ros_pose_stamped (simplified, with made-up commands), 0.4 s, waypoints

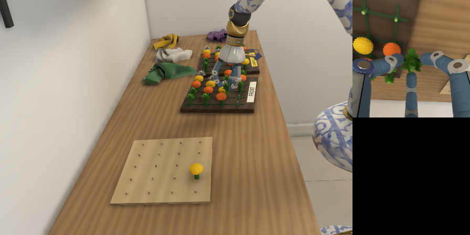R 474 -249 120, 22 2 -98, 41 90 11, 30, tips 0 -22 146, 20 12 146, -19 12 146. Base. Camera 469 1045 663, 14 -88 -45, -99 -10 -11
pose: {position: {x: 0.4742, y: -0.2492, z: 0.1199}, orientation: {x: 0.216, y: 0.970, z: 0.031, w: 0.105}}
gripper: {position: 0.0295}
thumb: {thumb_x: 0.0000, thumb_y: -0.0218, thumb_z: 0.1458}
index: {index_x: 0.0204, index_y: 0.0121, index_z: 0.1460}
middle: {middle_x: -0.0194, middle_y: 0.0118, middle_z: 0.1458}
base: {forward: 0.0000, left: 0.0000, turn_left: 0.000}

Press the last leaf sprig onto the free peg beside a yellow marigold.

pose: {position: {x: 0.4362, y: -0.3298, z: 0.1035}, orientation: {x: 0.221, y: 0.970, z: 0.026, w: 0.101}}
gripper: {position: 0.0149}
thumb: {thumb_x: 0.0000, thumb_y: -0.0046, thumb_z: 0.1376}
index: {index_x: -0.0021, index_y: -0.0018, index_z: 0.1330}
middle: {middle_x: 0.0027, middle_y: -0.0011, middle_z: 0.1329}
base: {forward: 0.0001, left: 0.0002, turn_left: 0.000}
